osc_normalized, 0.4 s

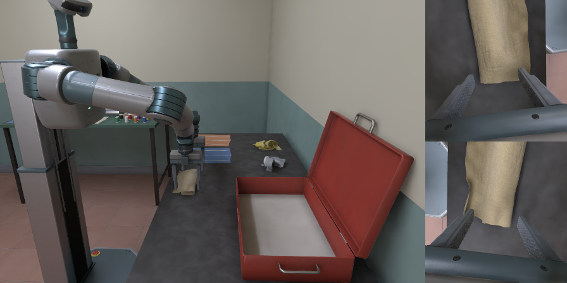R 499 -14 34, 0 3 -100, 100 0 0, 88. L 501 191 33, 0 -4 -100, -100 0 0, 88. Base. Camera 665 -1166 625, -4 95 -31, 100 4 -1

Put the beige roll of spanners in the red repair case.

[-0.001, 0.004, -0.097, 0.000, 0.000, 0.000, -0.38, 0.000, -0.001, -0.098, 0.000, 0.000, 0.000, -0.37, 0.000, 0.000, 0.000]
